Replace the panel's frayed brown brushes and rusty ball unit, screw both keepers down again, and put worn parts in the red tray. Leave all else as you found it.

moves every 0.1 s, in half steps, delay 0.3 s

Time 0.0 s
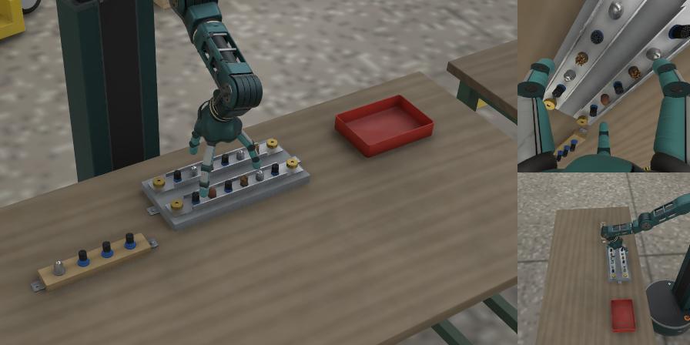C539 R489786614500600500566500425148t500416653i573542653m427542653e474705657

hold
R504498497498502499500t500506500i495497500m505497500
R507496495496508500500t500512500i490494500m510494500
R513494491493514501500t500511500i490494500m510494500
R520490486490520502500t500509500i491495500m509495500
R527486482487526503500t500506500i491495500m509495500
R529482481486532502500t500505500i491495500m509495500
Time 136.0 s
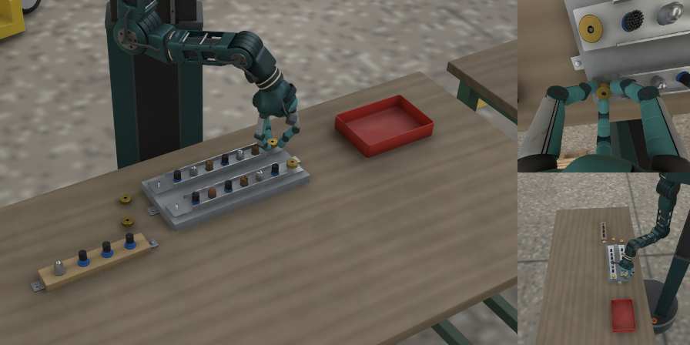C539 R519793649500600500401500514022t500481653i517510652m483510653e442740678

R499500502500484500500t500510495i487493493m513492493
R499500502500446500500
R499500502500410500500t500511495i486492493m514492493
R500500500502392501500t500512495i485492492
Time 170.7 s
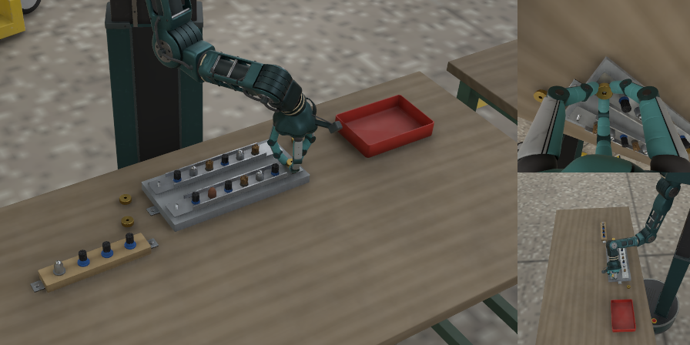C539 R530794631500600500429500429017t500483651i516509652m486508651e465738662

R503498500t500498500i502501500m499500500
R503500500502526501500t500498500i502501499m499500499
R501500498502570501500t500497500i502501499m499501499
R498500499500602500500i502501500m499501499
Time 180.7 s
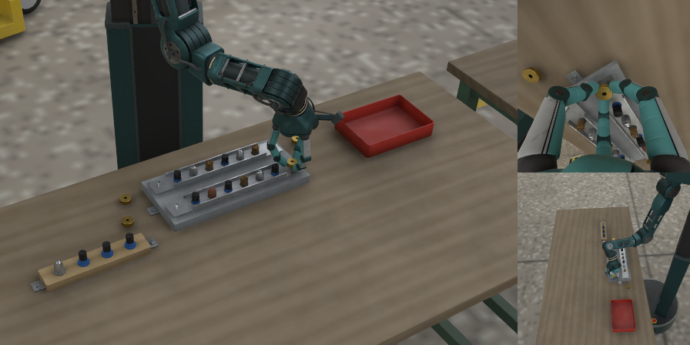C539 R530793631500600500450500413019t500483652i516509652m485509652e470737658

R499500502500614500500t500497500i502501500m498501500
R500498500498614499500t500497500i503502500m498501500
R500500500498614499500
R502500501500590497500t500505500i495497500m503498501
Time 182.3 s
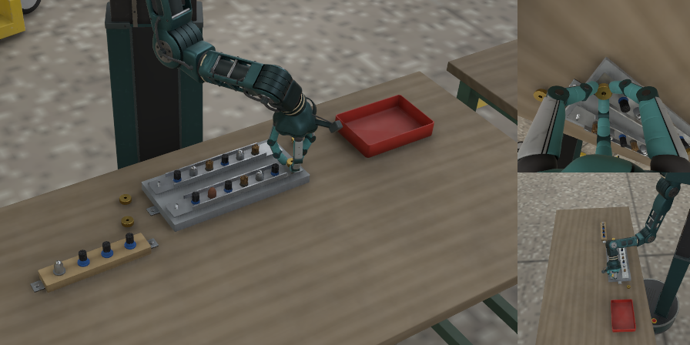C539 R530793631500600500430500429019t500482652i515509652m485509652e465738662

R500500500500568500500t500498500i501501500m499501500
R500500500500604500500t500498499i502501499m499500499
R499500502500616500500t500497500i502501500m498501500
R499500502498616499500t500497500i503502500m498501500
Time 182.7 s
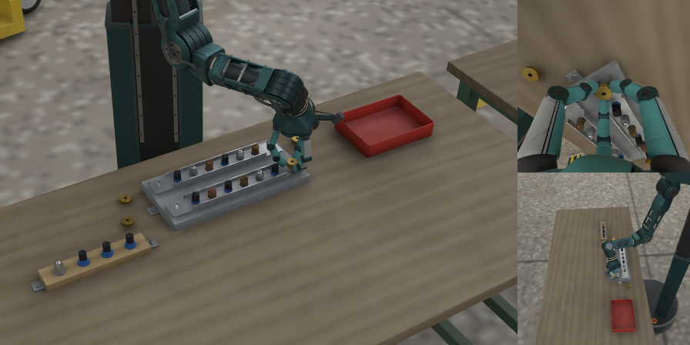C539 R530793631500600500445500416022t500481652i517510653m483510653e470736657

R500500500497616500500t500498500
R501498498498590499500t500504500i496498500m504498500
R502498501500546497500t500504500m504498500
Rt500504500
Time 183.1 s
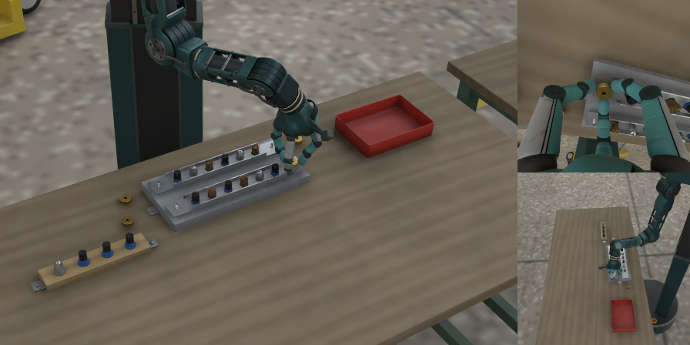C539 R530793631499600500401500483028t500478652i519511653m481511652e461740666

Rt500504500i499500499m500500501
R499502502499474502500t500503499i495497497m504498498
R499502502499430502500t500507496i488493494m511494494
R497502500502398501500t500512494i483490491m516491491
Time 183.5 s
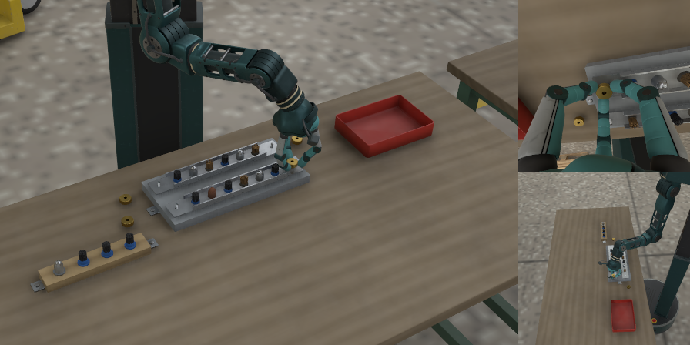C539 R530793631501600500401501514022t500481652i517510653m484509653e457740669

R500500500503386500500t500511494i485491492m514492492
R500500500500384500500t500512494i484491491m515492492
R500500500500384500500
R500498500500410500500t500506497i492495496m508496496
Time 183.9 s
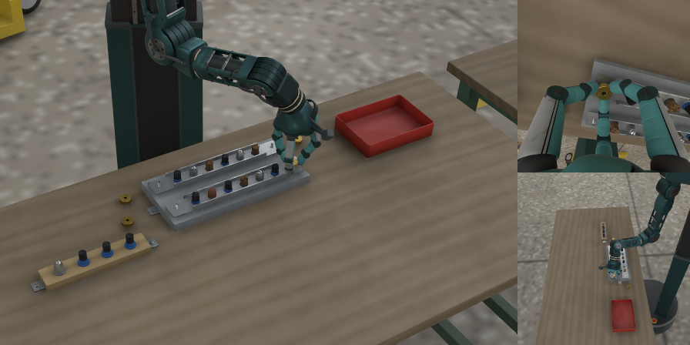C539 R530793631500600500407500463019t500482652i516509652m485509652e461740666

R500498500503456500500t500500501i500500501m501500500
R500498500500514500500t500499500i501501500m499500500
R500500500500568500500t500498500i501501500m499501500
R500500500500602500500t500498499i502501499m499501499
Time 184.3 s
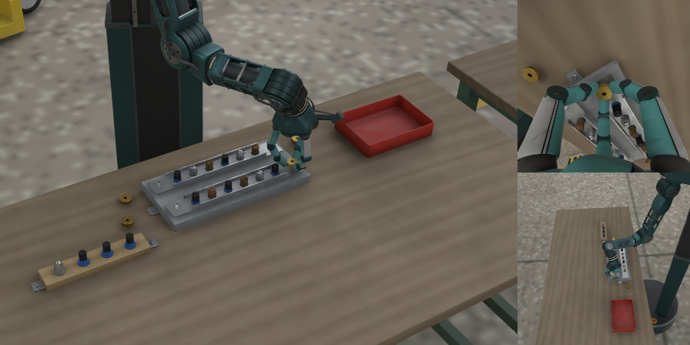C539 R530793631500600500454500411019t500482651i516509652m485509652e470737658

R499500502500616500500t500497500i502501500m499501500
R499500502500618500500t500498500i502501500m499501499
R500500500500616500500m498501500
R503498500498590499500t500503501i496498501m503498501
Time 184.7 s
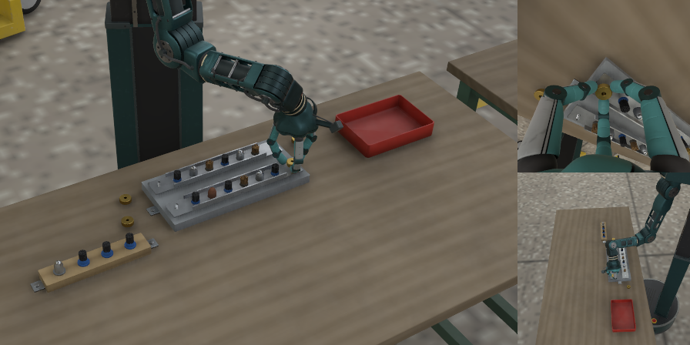C539 R530793631500600500423500436024t500480652i518510652m483510652e466738661

R503498500498544499500i496498500m502499501
R500500500t500504501i496498500m503498501
Rt500505500i499499500m501500500
R499502502500476500500t500504498i493496497m507496497
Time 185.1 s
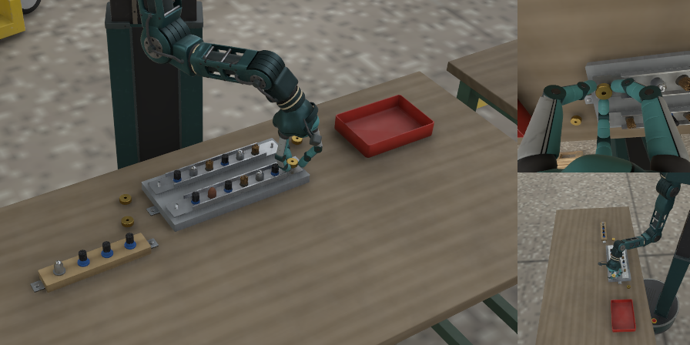C539 R530793631500600500401500513024t500480652i518510653m482510652e458740669

R499502502500432500500t500508495i487492493m513492493
R500502500500398500500t500512493i482490489m517490490
R500500500500386500500i483490490
R500500500501384498500m515491492
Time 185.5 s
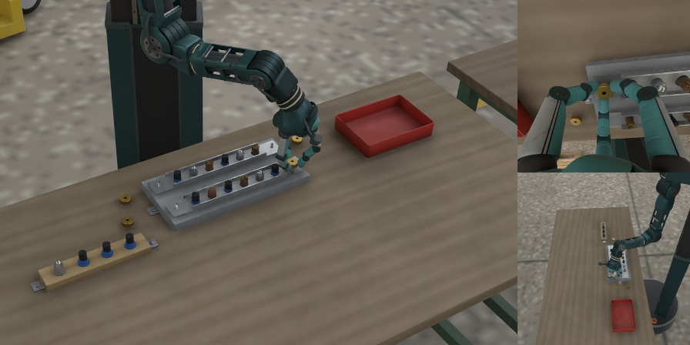C539 R530793631500600500400500502020t500482653i516509653m484509653e458740669

R501500498501384498500
R502498501500408500500t500506497i492495496m508496496
R502498501500452500500t500499500i500500501m501500500
R502498501502512501500i501500500m499500500
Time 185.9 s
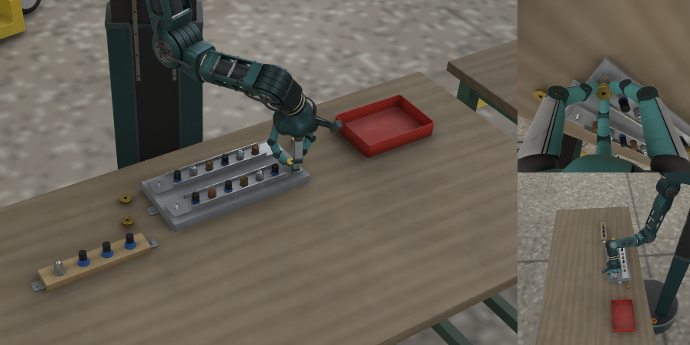C539 R530793631500600500430500429019t500483652i515509652m485509652e465738662

R500500500500568500500t500498500i501501500m499500500
R500500500499604502500t500498500i502501499m499501499
R500500500499614502500t500497500i502501499m499501499
R500500500500616500500i502501500m498501500
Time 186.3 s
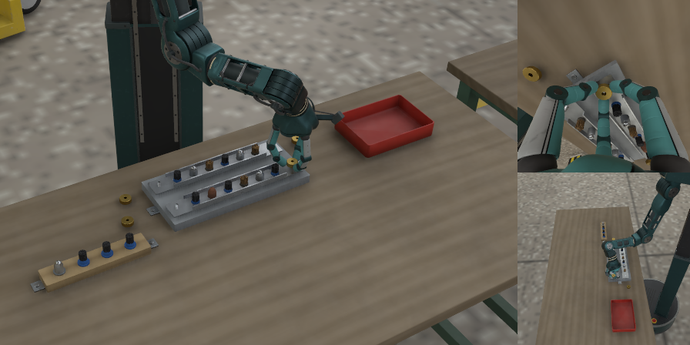C539 R530793631500600501445501417022t500481652i517510653m483510653e470737657

R500500500498616499500
R500498500498592499500t500504501i497498501m503498501
R502498501498546499500i496498500
R500500500498514499500t500504500i495497500m504498500
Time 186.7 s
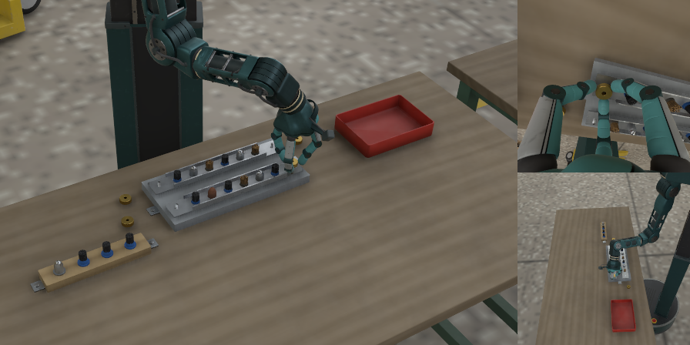C539 R530793631499600501401499483027t500478652i519511652m482511652e461739666

Ri497498499m502499499
Rt500505497i493496496m506496496
Rt500508496i489494494m511494494
Rt500509496i488493494m511494494
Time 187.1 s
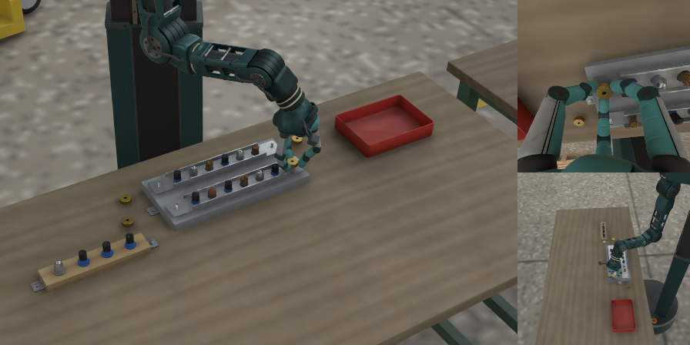C539 R530793631500600500401500515022t500481653i517510653m484509653e457740669

R499500502500474500500
R499500502500430500500
R499500502502398501500
R500500500502386501500t500510495i487493493m512493494
R500500500500384500500t500511495i486492492m513492493
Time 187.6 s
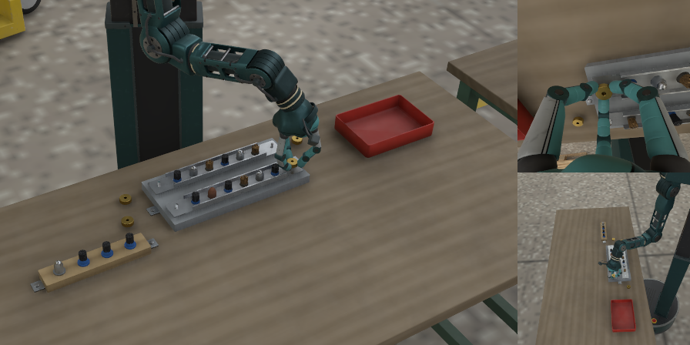C539 R530793631500600500400500508019t500482652i516509652m485509652e457740669

R500500500501384498500t500512494i484491491m515491492
R500498500501410498500t500506497i492495496m508496496
R500498500502454501500t500499500i500500501m501500500
R500498500500510500500i501501500m499500500
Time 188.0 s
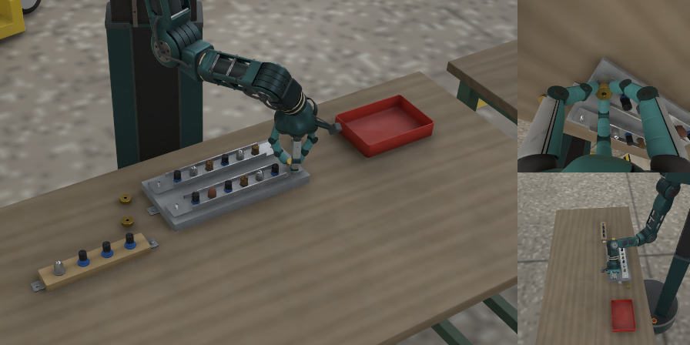C539 R530793631500600500423499436019t500482652i516509652m485509652e465738662

R500500500500568500500t500498500i502501500m499501500
R499500502500602500500t500498500m499501499
R499500502500614500500t500497500i502501500m498501499
R500500500500616500500i502501500
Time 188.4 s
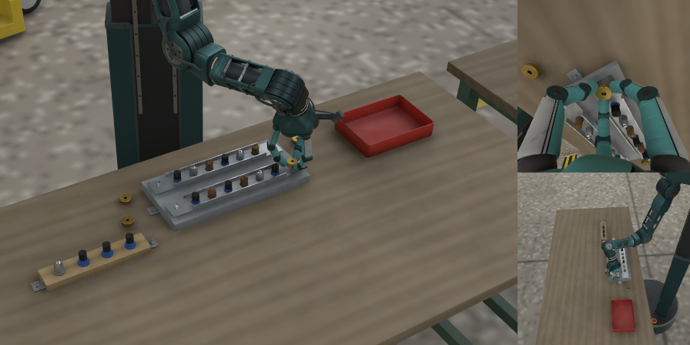C539 R530793631500600500451500413022t500481652i517510653m483510652e470737657

R500500500500616500500t500498500i502501500m498501500
R502498501498590499500t500504500i496498500m502499501
R502498501498544499500
hold
